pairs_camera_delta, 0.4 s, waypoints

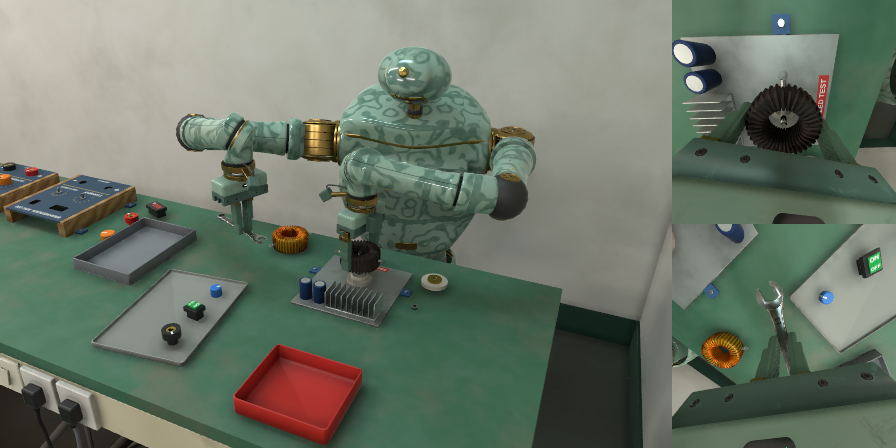R -203 6 1232, 0 89 45, -74 30 -60, 13. L 53 71 1244, -1 89 46, 64 -35 69, 87. Base. Camera 694, 0 -89 -45

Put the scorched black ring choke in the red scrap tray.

R: position x=+0 y=+0 z=+0 grip=-13 | L: position x=+0 y=-52 z=-25 rotation rx=-0.1 ry=+0.1 rz=+0.0 grip=-10 | base forward=+0 left=+0 turn_left=+0.0
